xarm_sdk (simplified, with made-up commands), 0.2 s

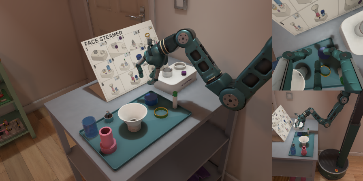R 509 238 131, 33 23 -92, -53 -76 -38, 36, tips 0 -27 152, 23 13 153, -23 13 152. Base. Camera -226 585 601, 78 -30 -55, -41 -91 -9
arm.set_servo_cartesian([509.4, 237.8, 130.6, -157.6, -7.4, -38.3])
arm.set_gripper_position(209)
arm.move_thumb(0.0, -26.6, 152.4)
arm.move_index(23.1, 13.4, 152.6)
arm.move_middle(-22.7, 13.1, 152.2)
base.move(0.0, 0.0, 0.0)

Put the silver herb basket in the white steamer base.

arm.set_servo_cartesian([499.9, 290.7, 127.5, -156.6, -6.4, -34.4])
arm.move_thumb(0.0, -26.8, 152.4)
arm.move_index(22.8, 13.6, 152.6)
arm.move_middle(-23.4, 13.0, 152.2)
